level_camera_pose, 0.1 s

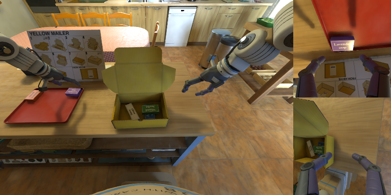R 195 337 333, -34 91 24, 94 34 4, 53, tips 0 -35 146, 0 34 147. L -430 404 458, 3 90 43, -100 0 7, 92, tips 0 55 146, 0 -54 147. Base. Head 0 48. Camera 482, 0 75 67, 100 0 0
R549584333466591524594534504053t500500500i500500500 L392601364503590543400500507092t500500500i500500500 B500500500 E500500

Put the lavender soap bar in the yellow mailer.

L392606365502590544400500505092
